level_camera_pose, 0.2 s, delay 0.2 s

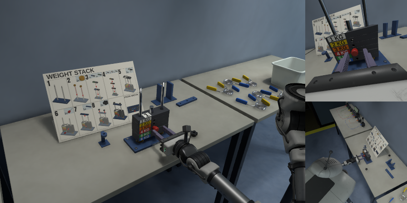R 54 572 767, -57 3 82, 82 0 57, 42. Base. Camera 652, 2 49 87, 100 -4 0
R514643442443503582582500557042 B500500500

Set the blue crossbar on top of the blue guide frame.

R520642443450510586586501551052
